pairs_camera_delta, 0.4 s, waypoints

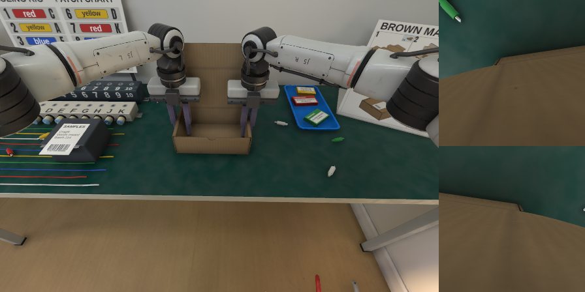R 86 -47 601, 0 67 74, 100 2 -1, 9. L -115 -53 599, 0 68 74, 100 1 -2, 26. Base. Head -3 49. Camera 1241, 0 -66 -75

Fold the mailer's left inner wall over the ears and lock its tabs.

R: position x=+0 y=+4 z=+4 rotation rx=-0.5 ry=+0.1 rz=+0.1 grip=-9 | L: position x=-7 y=+1 z=+2 rotation rx=+0.0 ry=-0.2 rz=+0.1 grip=-13 | base forward=+0 left=+0 turn_left=+0.0
